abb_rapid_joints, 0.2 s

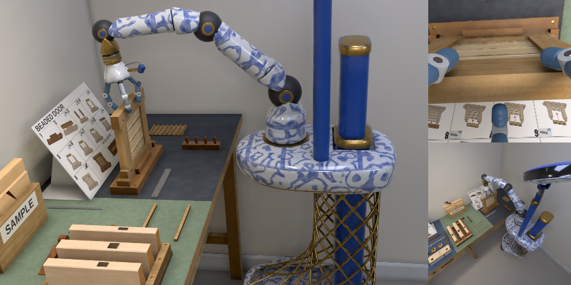R joints -9 39 7 55 -2 94 -43, 578 117 265, -14 0 -99, 54 84 -8, 78, tips 0 -51 146, 44 25 147, -34 20 146. Torso joints 562. Base. Camera -49 1715 908, 19 -88 -43, -98 -17 -8
MoveAbsJ [-8.7,39.1,6.7,55.0,-2.5,93.9,-42.6], vmax, fine, tool0;
g_MoveTo 78.3;
Set_thumb [0.0,-50.9,146.3];
Set_index [44.2,25.1,146.7];
Set_middle [-34.4,19.9,146.3];
Set_torso [562.0];
Set_base [0.0,0.0,0.0];

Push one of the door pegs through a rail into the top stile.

MoveAbsJ [-8.3,34.5,6.1,58.8,-1.9,94.3,-39.6], vmax, fine, tool0;
g_MoveTo 78.0;
Set_thumb [0.0,-51.3,146.8];
Set_index [43.9,25.0,146.7];
Set_middle [-33.6,19.1,145.9];
Set_base [0.0,-0.1,0.0];
